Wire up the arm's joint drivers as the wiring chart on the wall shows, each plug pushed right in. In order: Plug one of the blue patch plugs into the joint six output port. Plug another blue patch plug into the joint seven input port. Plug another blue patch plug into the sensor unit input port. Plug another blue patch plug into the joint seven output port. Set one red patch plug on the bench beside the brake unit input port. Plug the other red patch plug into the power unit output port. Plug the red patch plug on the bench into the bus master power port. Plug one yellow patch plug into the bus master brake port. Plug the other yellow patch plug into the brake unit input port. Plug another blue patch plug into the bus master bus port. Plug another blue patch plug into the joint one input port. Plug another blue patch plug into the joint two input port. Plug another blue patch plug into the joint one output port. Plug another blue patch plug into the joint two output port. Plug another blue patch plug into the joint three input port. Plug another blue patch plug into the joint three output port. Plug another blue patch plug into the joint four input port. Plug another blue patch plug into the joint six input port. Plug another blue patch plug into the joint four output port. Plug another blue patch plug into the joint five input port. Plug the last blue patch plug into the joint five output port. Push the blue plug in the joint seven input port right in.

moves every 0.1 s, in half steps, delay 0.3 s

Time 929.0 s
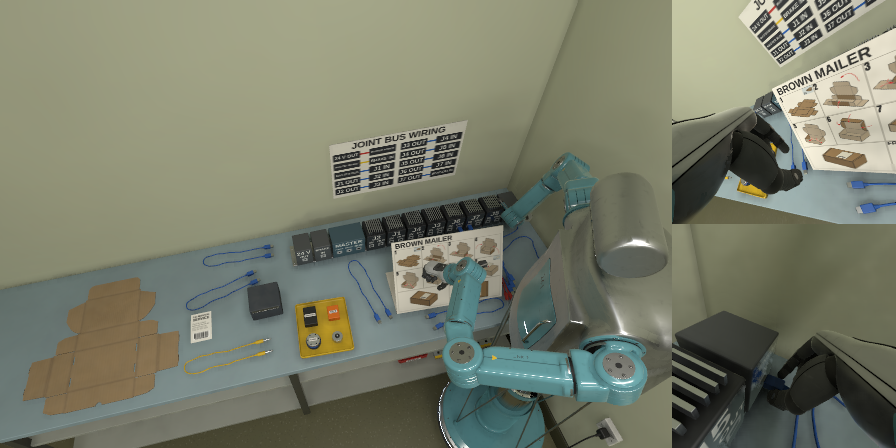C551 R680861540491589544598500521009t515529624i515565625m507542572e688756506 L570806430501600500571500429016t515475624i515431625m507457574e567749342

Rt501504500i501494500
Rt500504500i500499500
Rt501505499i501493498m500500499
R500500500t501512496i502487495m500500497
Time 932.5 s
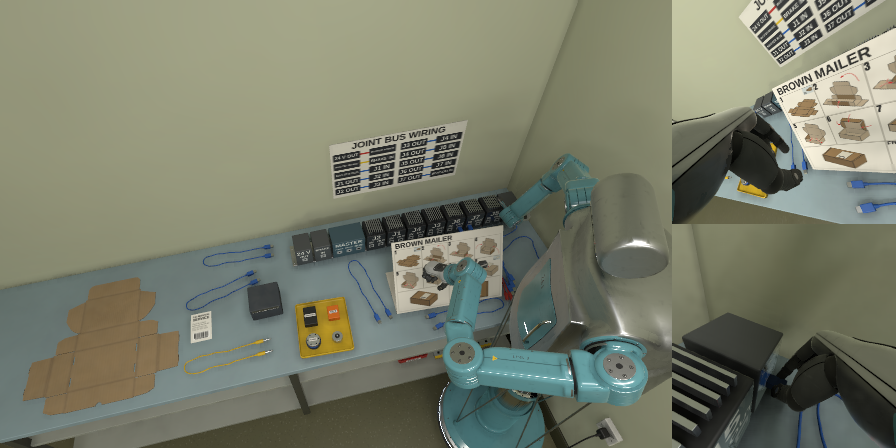C551 R679861541491589545598500520001t513537623i515561626m507546562e687757506 L570806430500600500571500429016t515475624i515431625m507457574e567749342

Rt503520492i504477491
Rt500501500i500499500
Rt500499500i500501500
Rt500499500i500501500
Rt500498499i500501499
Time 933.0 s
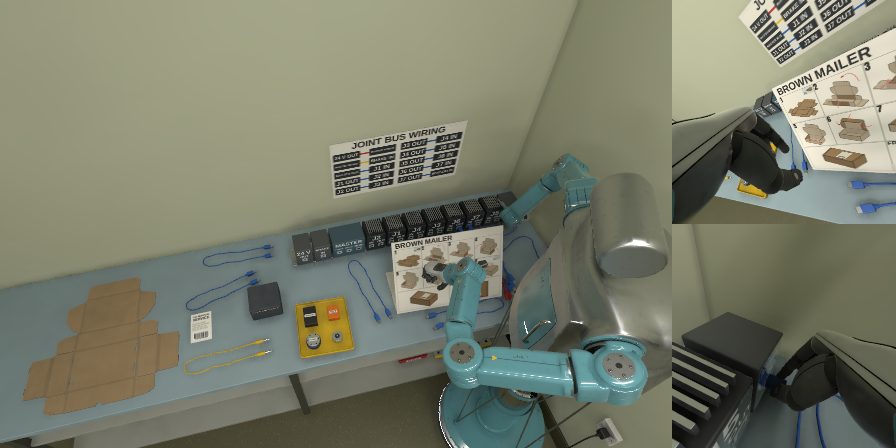C551 R679861541491589545598500520001t514537623i515561626m507546562e688757506 L570806430500600500571500429016t515475624i515431625m507457574e567749342

Ri500502499
Rt501492500i500506499m500499504
Ri500506500m499500505
Rt501494501i500503500m499499504
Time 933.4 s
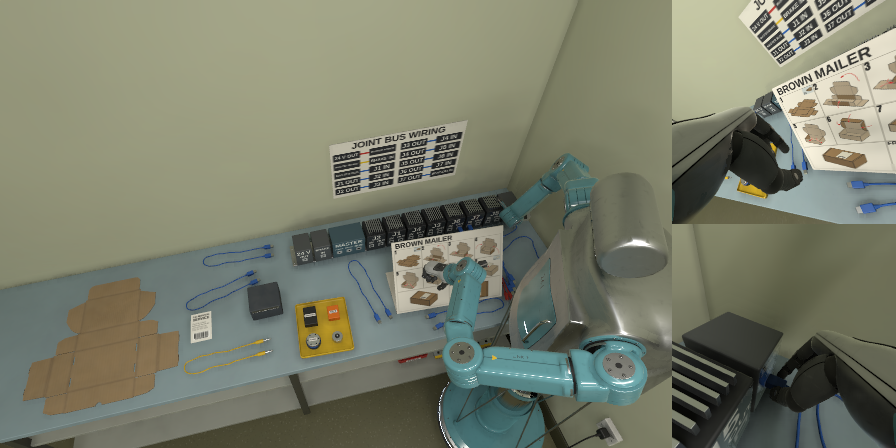C551 R679861541491589545598500520005t513534623i515563626m507546562e688757506 L570806430501600500571500429016t515475624i515431625m507457574e567749342

Rm499499508
R500498500i500498500
R500492497
R501484496
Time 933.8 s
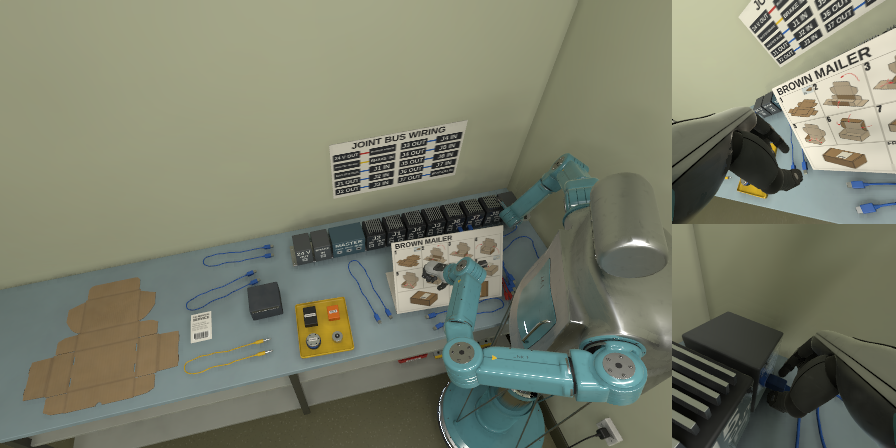C551 R679862541491589545598500520015t514527623i515569625m506545567e688757506 L570806430501600500571500429016t515475624i515431625m507457574e567749342

R500476493500502500500m500500501
R494468491497508500500m500500501
R484460491496514499500
R470456491493524500500
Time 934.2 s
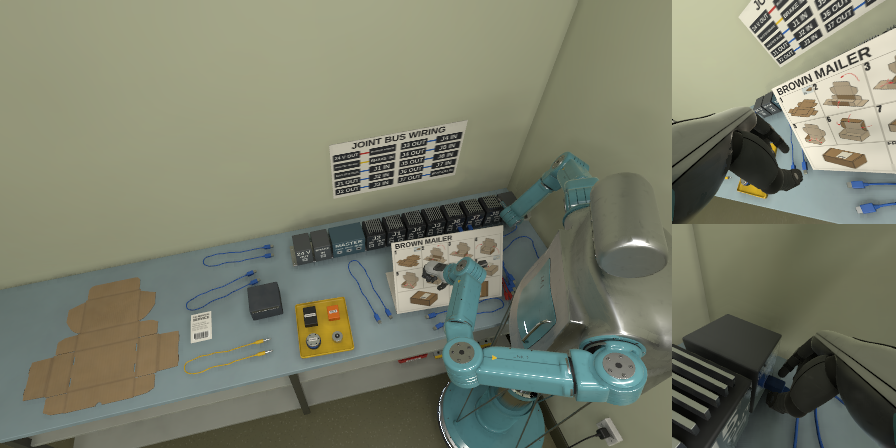C551 R679860540491589545598500520014t514526624i515568625m506544573e688755507 L570806430501600500571500429016t515475624i515431625m507457574e567749342

R454454492488536499500
R443454494486546500500
R436456494484552501500e484510501
R433456494483556503500
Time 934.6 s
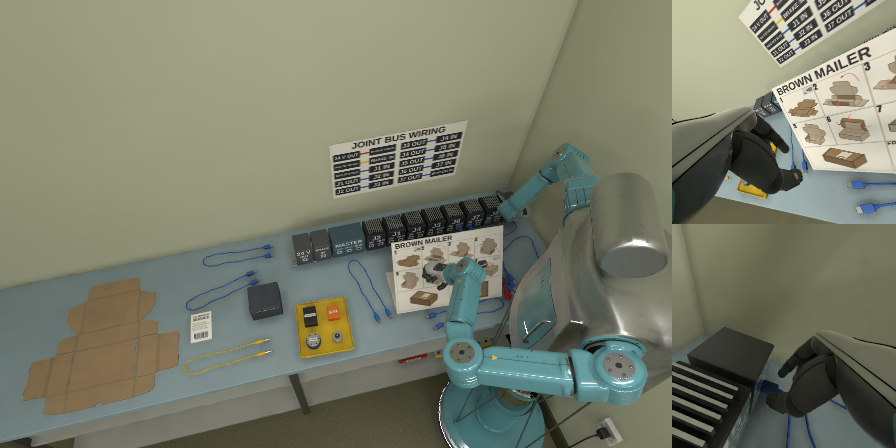C551 R676852538495590543600500510014t514526624i515567625m506543574e685748510 L570806430500600500571500429016t515475624i515431625m507457574e567749342

R434456493482556505500
R433456494485554507500
R435456495487554508500
R442460496487552508500
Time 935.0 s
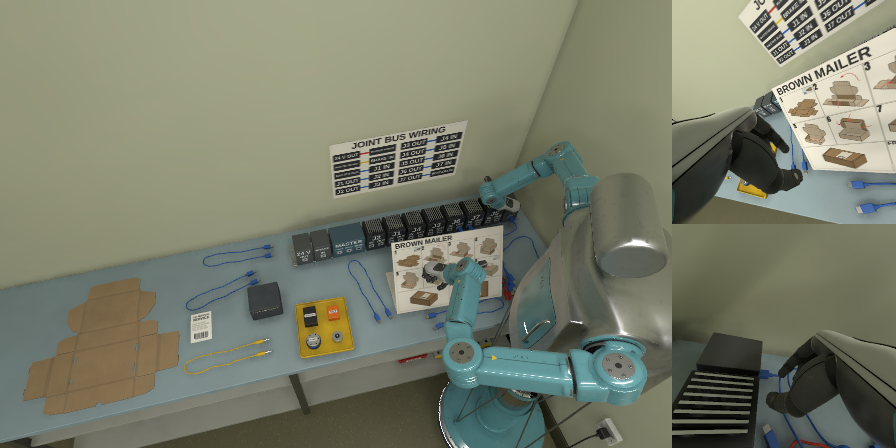C551 R663842536509594532596500472014t514526624i515567625m506543574e681749511 L570806430501600500571500429016t515475624i515431625m507457574e567749342

R449466496489544509500
R461472497493534507500
R475480497495524504500e485496504
R487490498498514503500e491490506
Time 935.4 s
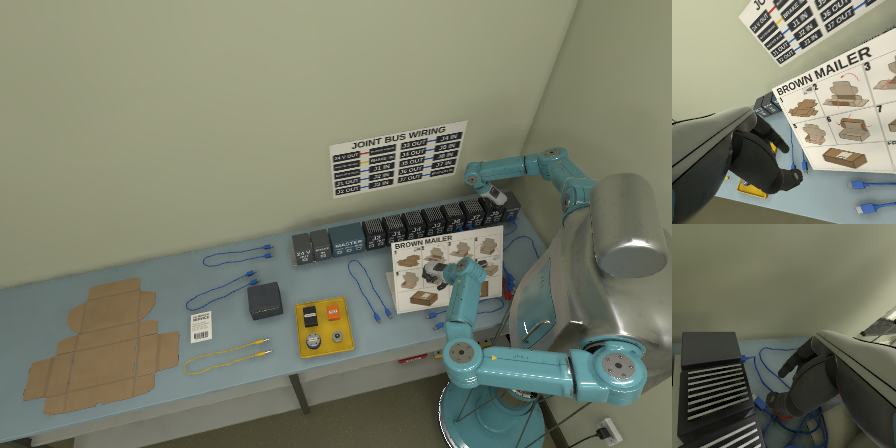C551 R649833534514598517578500437014t514526624i515567625m506543574e675754511 L570806430500600500571500429016t515475624i515431625m507457574e567749342

R494496501
hold
hold
B501501499
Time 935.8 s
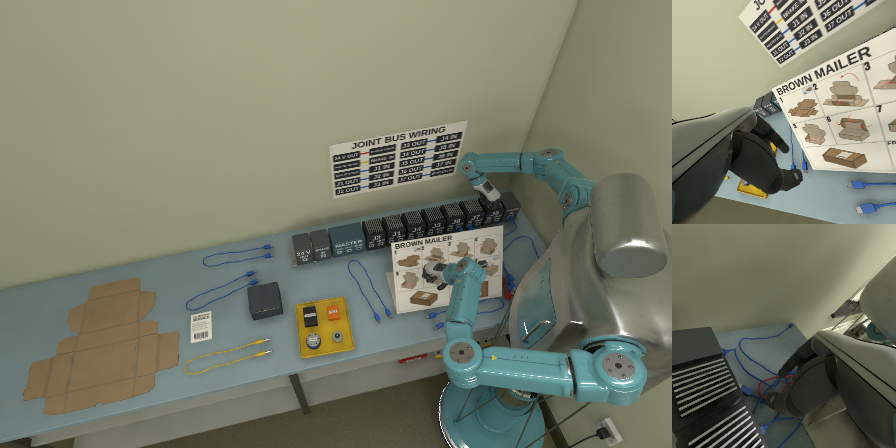C551 R643828533512599510564500423014t514526624i515567625m506543574e672753511 L570806430501600500571500429016t515475624i515431625m507457574e567749342

B508504489
B520511472
B532517456
B538519448
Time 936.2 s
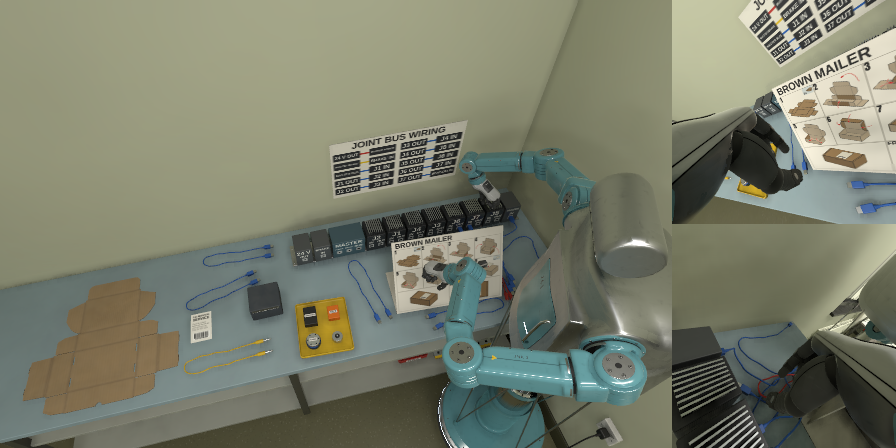C551 R643828533512599510563500423014t514526624i515567625m506543574e672753511 L570806431500600500570500429016t515475624i515431625m507457574e566749342

B536518450
B527514462
B513507480
B507505488
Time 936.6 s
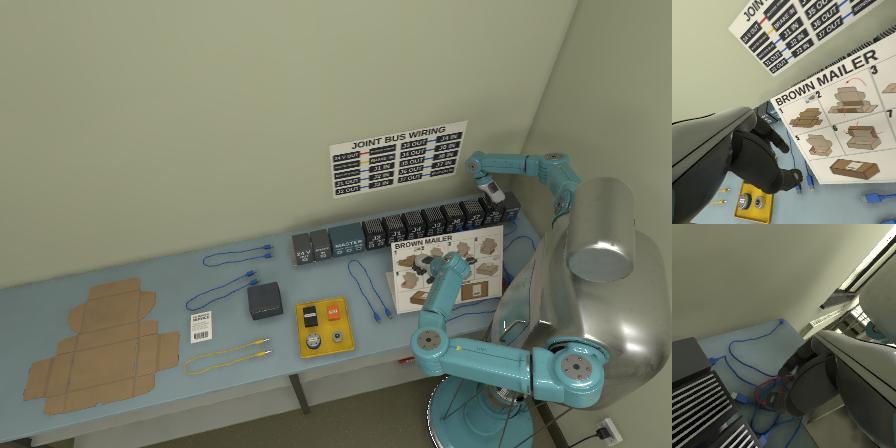C551 R648828530513599509552500415014t514526624i515567625m506543574e674753505 L561806438501600500560500420016t515475624i515431625m507457574e549749350

B513511479
R498500499 B525520462
B533526450
B534527449
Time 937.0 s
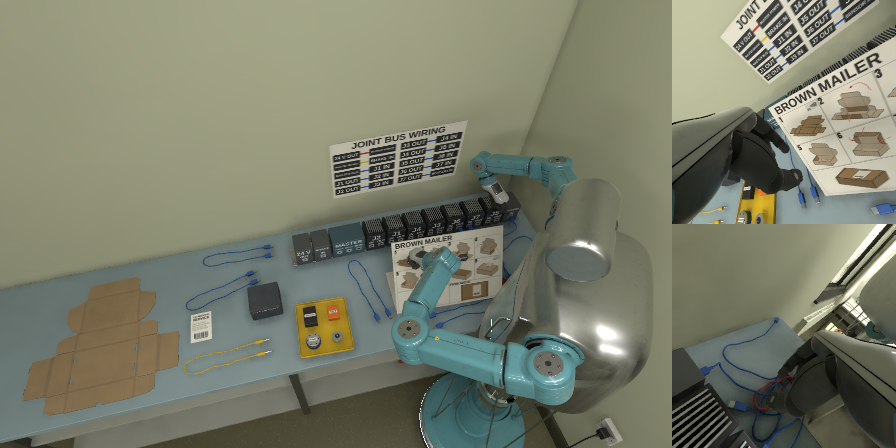C551 R652828528513599508546501411014t514526624i515567625m506543574e675753501 L559805443500600500554500416016t515475624i515431625m507457574e537749357

B527522459
B515512476
hold
hold
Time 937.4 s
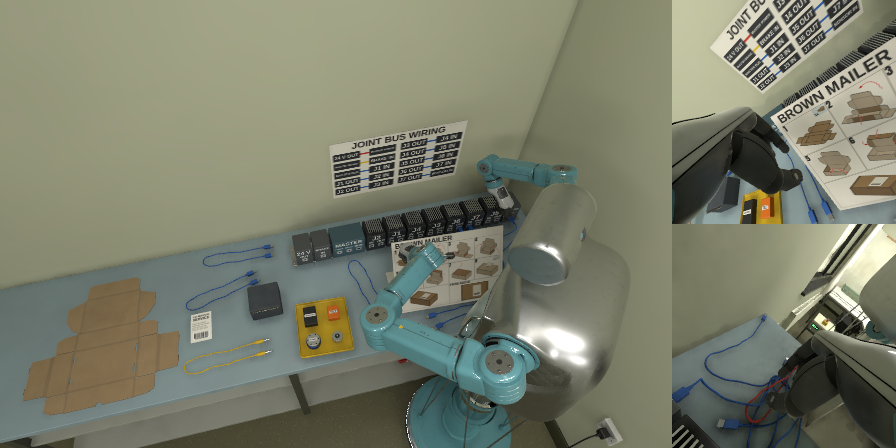C551 R655828521515599506533500406014t514526624i515567625m506543574e675753491 L550806450501600500542500409016t515475624i515431625m507457574e520749367

hold
hold
hold
hold
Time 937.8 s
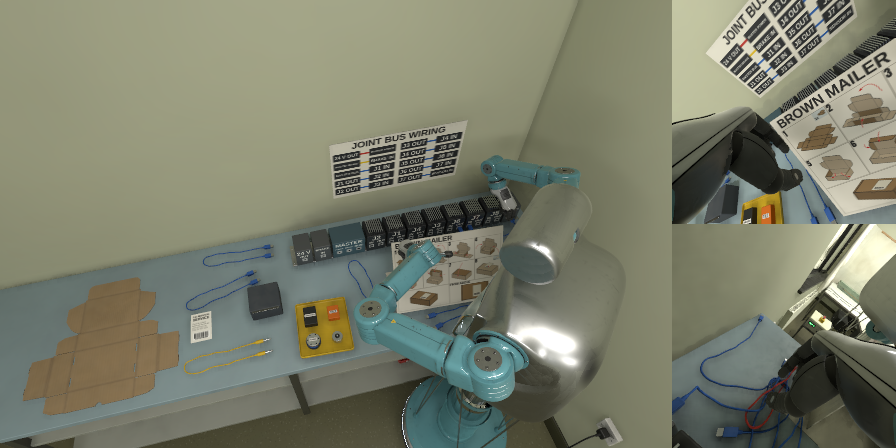C551 R657828520515599505530500405014t514526624i515567625m506543574e675753488 L551805451500600500539500408016t515475624i515431625m507457574e514749370

hold
R502502501499506502500
R499506502499516504500
R498510503499528504500
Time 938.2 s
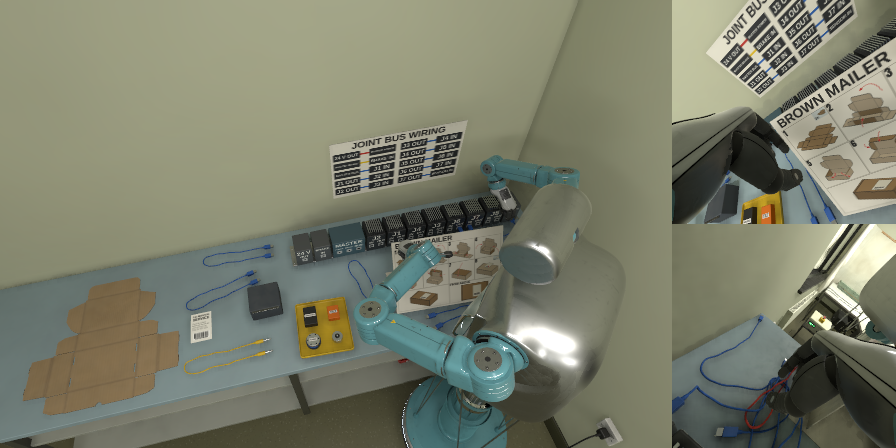C551 R657828519515599505531500405014t514526624i515567625m506543574e675753488 L550806451501600500539500408016t515475624i515431625m507457574e515749370

R501514506500538507500
R501518506500548510500
R501522506499556512500
R500522507501560513500
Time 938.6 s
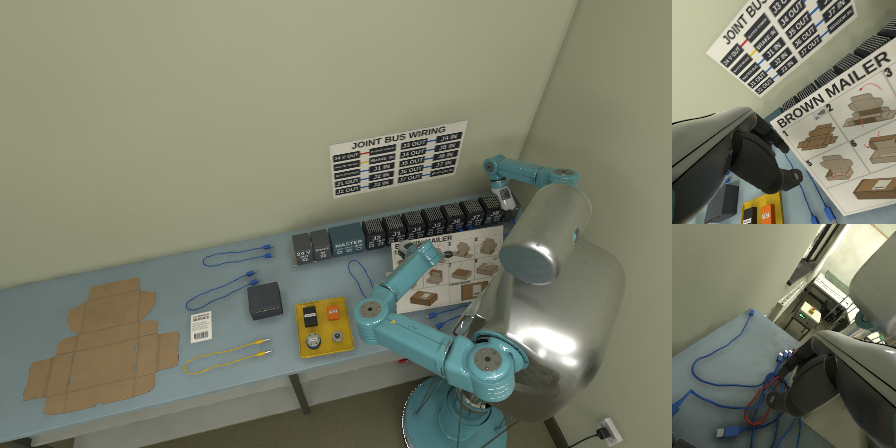C551 R657830520513599502516500401014t514526624i515567625m506543574e675754488 L550806451501600500539500408016t515475624i515431625m507457574e515749370

R500522507504560512500
R501522506505560511500
R499522504506560512500
R499524504507558510500
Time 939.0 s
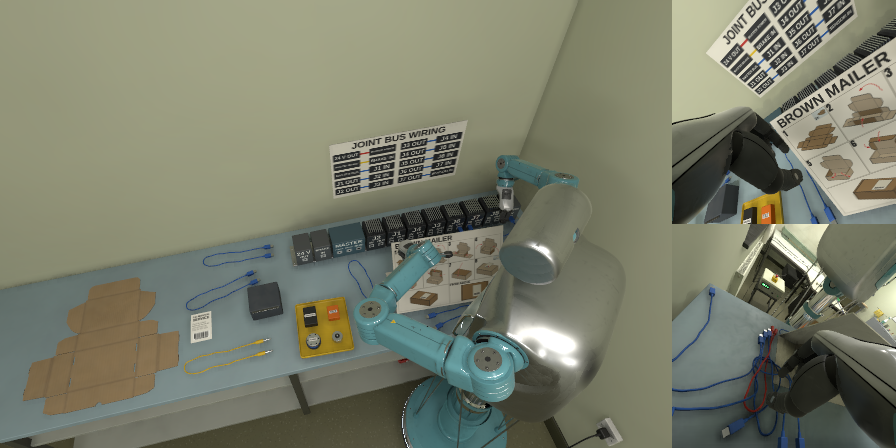C551 R656834521504600499474500403014t514526624i515567625m506543574e675757486 L550806451501600500539500408016t515475624i515431625m507457574e515749370

R499524504507558510500
R499522504510560510500
R499522504511560508500
R498522503511558508500e547502455
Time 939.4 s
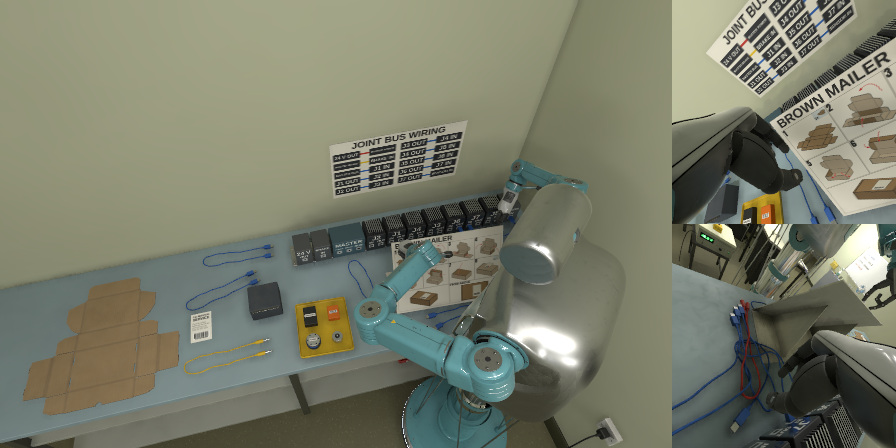C551 R656839522497600503435500424014t514526624i515567625m506543574e681759482 L550806451501600500539500408016t515475624i515431625m507457574e515749370

R498522503513558506500e543506450
R498522503512560504500e540512443
R498522503512560504500e536512445
R498522503513560502500e532504451
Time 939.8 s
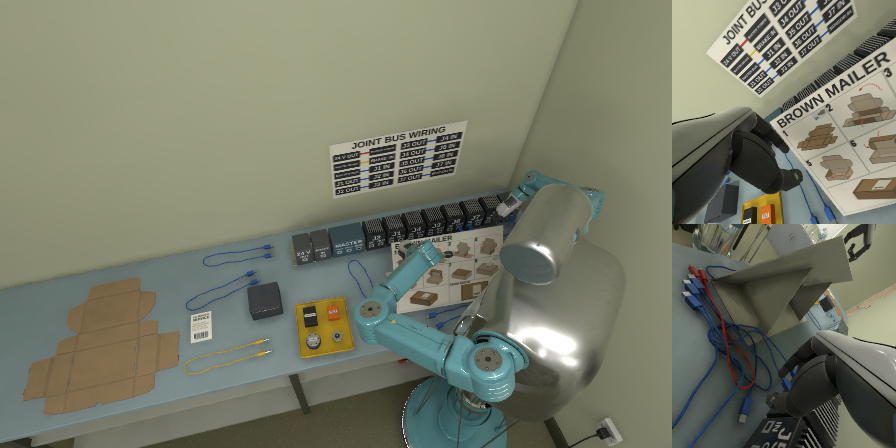C551 R655844524495599513409500459014t514526624i515567625m506543574e691760473 L550806451501600500539500408016t515475624i515431625m507457574e515749370

R495524504514560500500
R494524505514558498500
R492522504512556496500e511460520
R488516504510546500500e492426573
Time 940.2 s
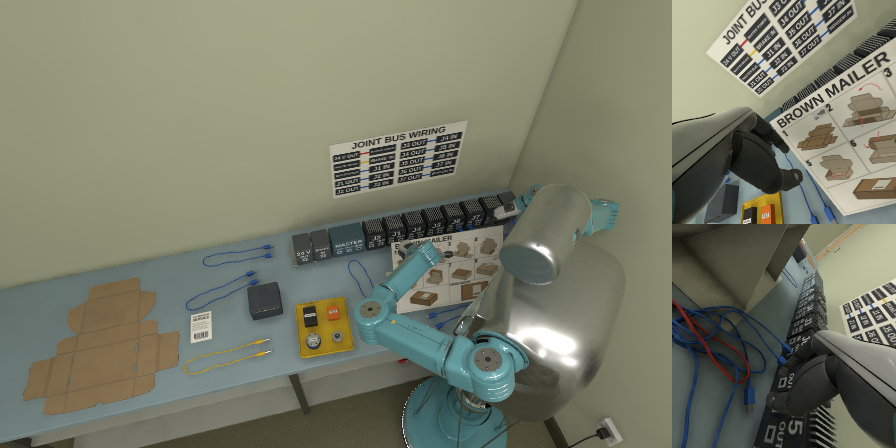C551 R655849525502597523400501504014t514526624i515567625m506543574e698762462 L550805451501600500539500408016t515475624i515431625m507457574e515750370

R486512502506534502500e461412607
R495508504504528501500e449434593
R503506507504530498500e461464556
R501506508504534498500
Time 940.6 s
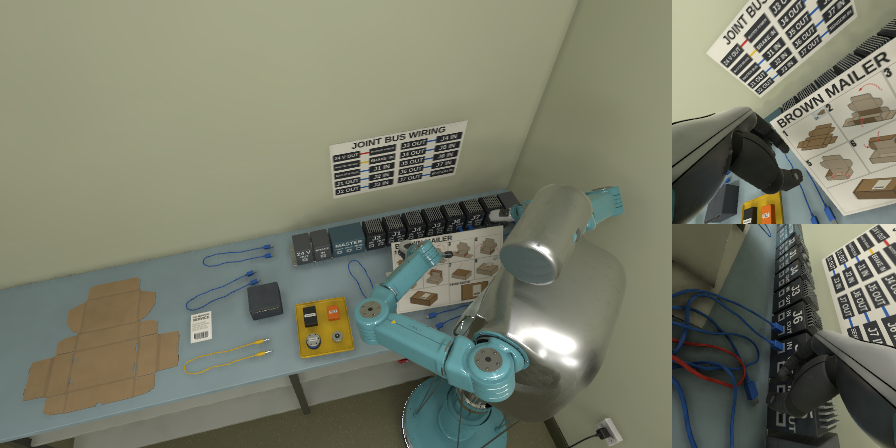C551 R654853526512595528408500540014t514526624i515567625m506543574e700753467 L550806451501600500539500408016t515475624i515431625m507457574e515749370

R499508509502540497500
R497506508501534498500
R497504505498524499500
R499502502500512500500
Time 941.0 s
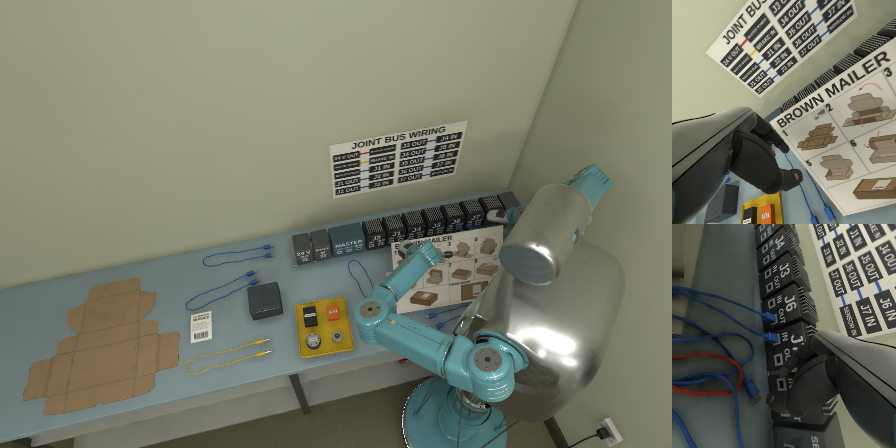C551 R654854527520594527421499561014t514526624i515567625m506543574e691745480 L550806451501600500539500408016t515475624i515431625m507457574e515750370

R499500502500504500500
hold
hold
R499508502
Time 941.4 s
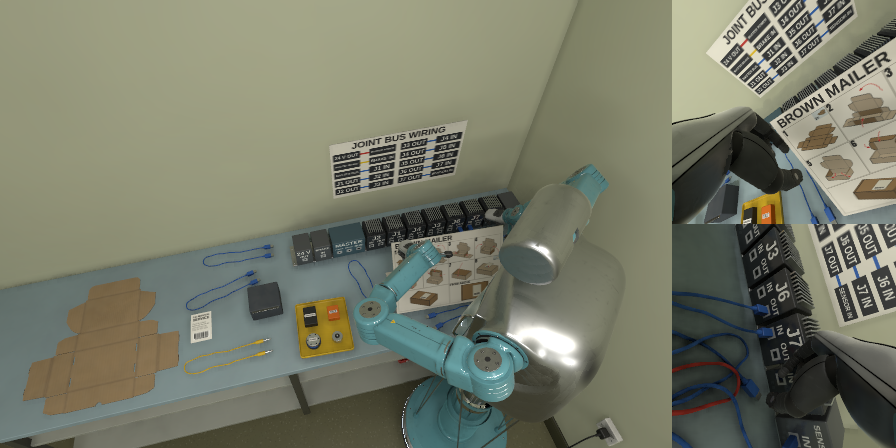C551 R654855528524594523431500572014t514526624i515567625m506543574e689746482 L550806451501600500539500408016t515475624i515431625m507457574e515749370

R499520502
R499534502500502500500
R496542502500504500500
R494542501
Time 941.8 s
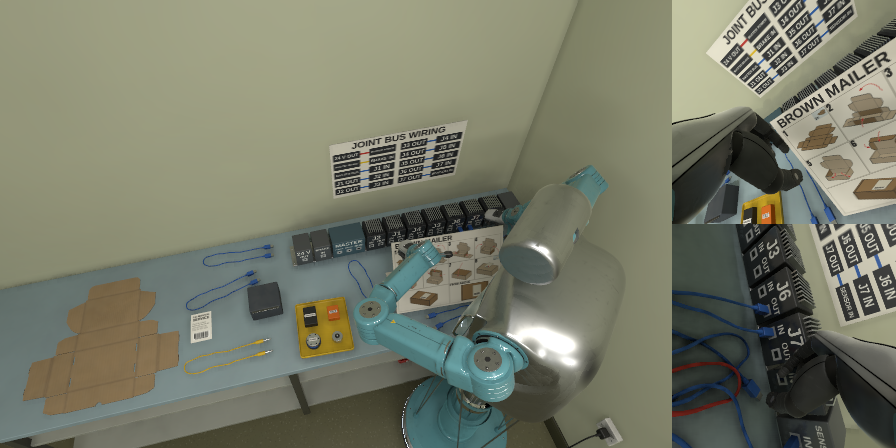C551 R653857528524594523431500572014t514526624i515567625m506543574e689747481 L550806451501600500539500408016t515475624i515431625m507457574e515750370

R496536502
R499528502
R500522500
R501516498
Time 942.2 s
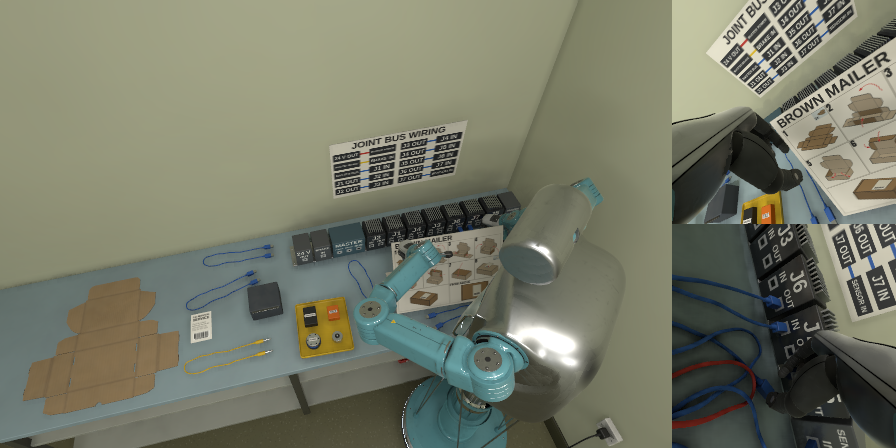C551 R653865529525594522432500574014t514526624i515567625m506543574e688757477 L550806451501600500539500408016t515475624i515431625m507457574e515750370

R501510498
R500504500
hold
hold
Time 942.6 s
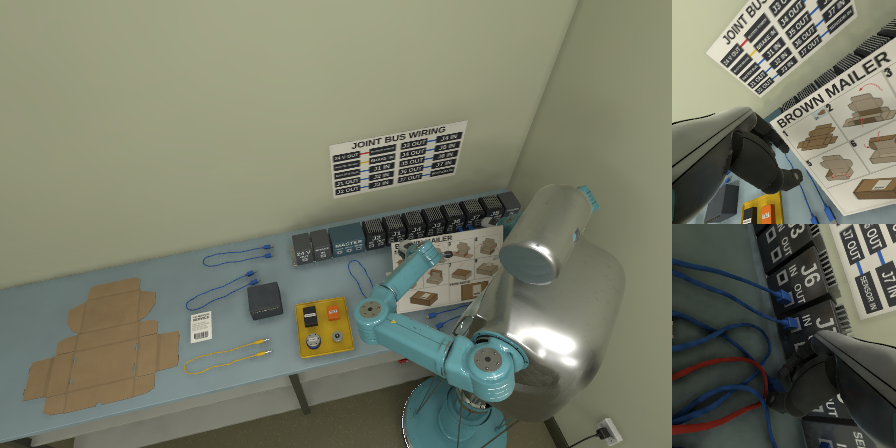C551 R653869529525594522432500574014t514526624i515567625m506543574e687762475 L550806451501600500539500408016t515475624i515431625m507457574e515750370

Rt501502500i500498500
Rt501504500i500496500
Ri500496500
Rt500503500i500495500
Rt500503500i500495500
Ri500495500
Rt500503500i500495500
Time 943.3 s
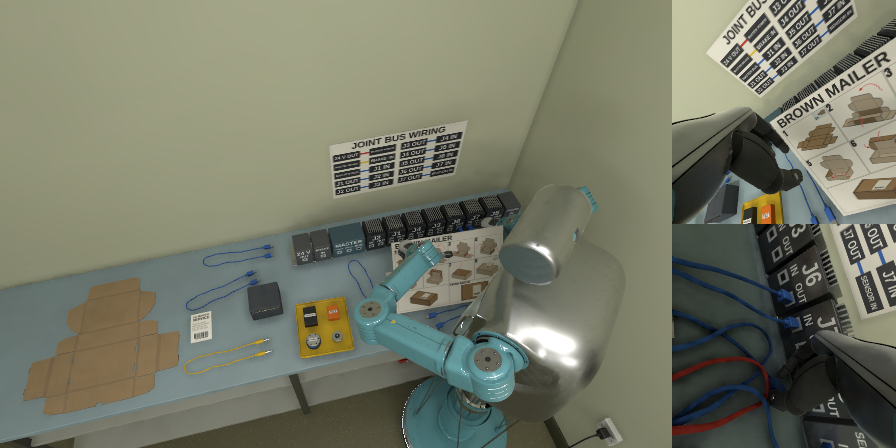C551 R653870529525594522432500574010t515529624i516565625m506543574e687763475 L550806451501600500539500408016t515475624i515431625m507457574e515750370

Rt500499500i500499499
Rt500506499i501493498m500500499
Rt501513496i502487495m500500497
Rt502518494i503484494
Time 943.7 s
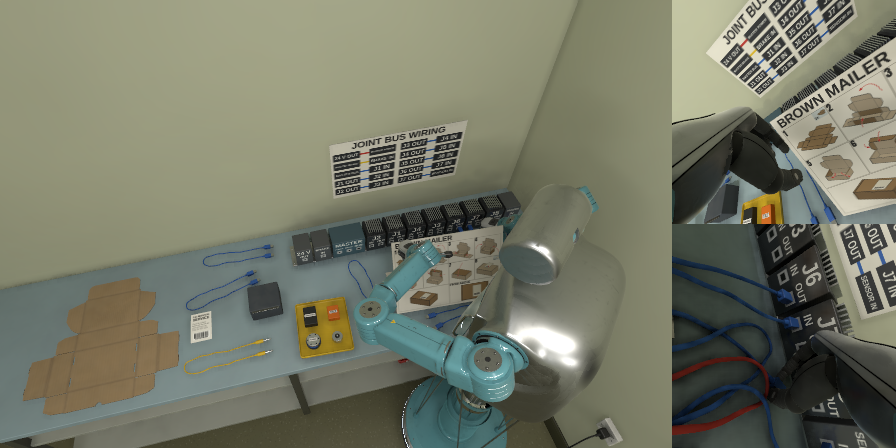C551 R653870529525594522432500574005t515531624i516560626m506543574e687763475 L550806451501600500539500408016t515475624i515431625m507457574e515750370

R500494500m500500497
R501488498t502517495i503483494m500500497
R505478493m500500497
R506470487m500500497
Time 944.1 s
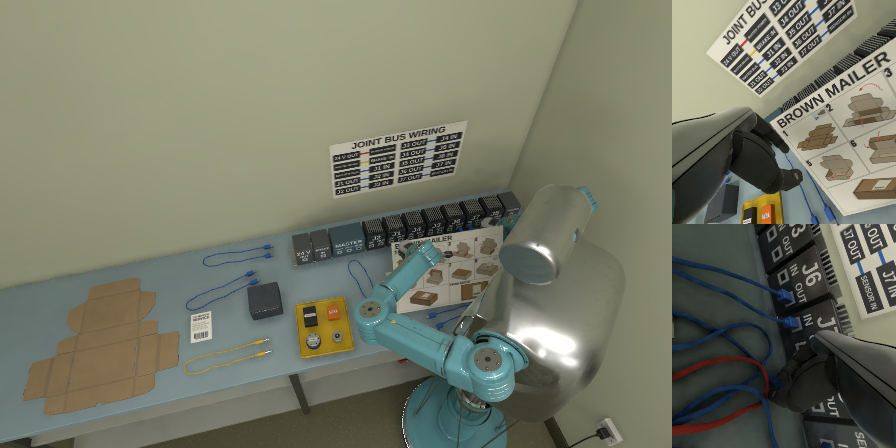C551 R653870529525594522432500574003t515532624i516558625m506544572e687763475 L550806451501600500539500408016t515475624i515431625m507457574e515750370

R508466481m500500497
R512466476
R512472476m500500497
R509482480
